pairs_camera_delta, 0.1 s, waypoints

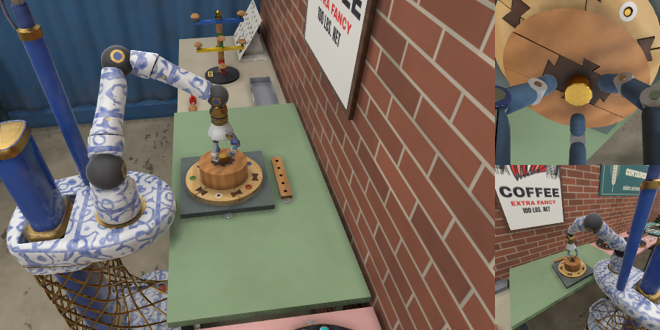R -94 -42 1411, 2 74 67, -100 7 -5, 49, tips 0 -33 146, 29 16 147, -28 17 147. Base. Camera 1068, -2 -74 -67

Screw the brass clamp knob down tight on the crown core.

position x=-7 y=-46 z=-49 rotation rx=-0.1 ry=-0.5 rz=-0.5 grip=+38 thumb thumb_x=+0 thumb_y=-20 thumb_z=+0 index index_x=+17 index_y=+11 index_z=+0 middle middle_x=-18 middle_y=+10 middle_z=+0 | base forward=+0 left=-1 turn_left=+0.0
